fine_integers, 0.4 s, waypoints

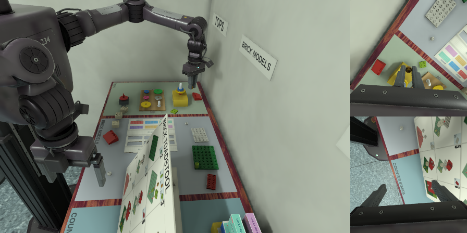R 332 -213 227, 0 0 -100, 99 14 0, 110. L 524 461 157, -1 0 -100, -62 -79 0, 15. Base. Camera 603 -465 642, -14 79 -59, 98 20 4
33151,-21309,22720,-20642,-23651,12,11000,52390,46065,15673,29675,-10263,-102,1469,0,0,0

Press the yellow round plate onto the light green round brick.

33136,-21394,22702,-20644,-23648,1,11000,58133,32588,14436,29227,-11359,-25,34,-1,6,-4
